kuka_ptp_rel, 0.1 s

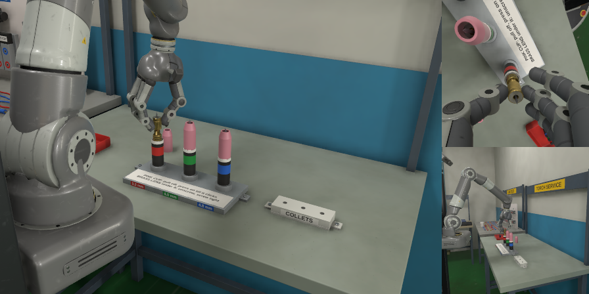R joints -22 16 2 111 -14 68 -155, 469 208 163, -10 4 -99, -93 36 11, 17, tips 0 -22 175, 30 28 178, 0 18 180, -30 28 178. Torso joints 716. Camera -243 -601 570, 70 58 -41, 65 -76 3

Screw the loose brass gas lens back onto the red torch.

PTP_REL {A1 0.00, A2 0.23, A3 0.05, A4 0.27, A5 0.20, A6 -0.63, A7 0.22}
GRIP(2.9)
